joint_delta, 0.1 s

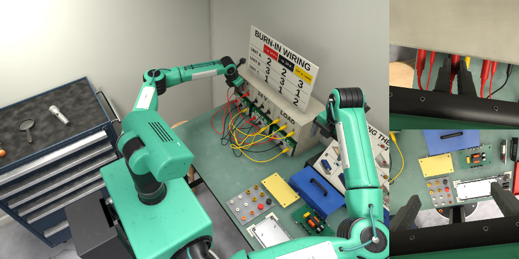R joints 97 21 -69 78 -88 114 -121, 643 -95 1217, 0 0 -100, 0 -100 0, 110. L joints 86 58 -91 67 85 -61 11, 753 534 973, 40 0 -92, 0 -100 0, 11. Torso joints 660. Base. Camera 1 -416 2004, 29 60 -75, 86 -50 -7

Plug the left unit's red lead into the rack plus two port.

L499504501508494507511519 B500500499
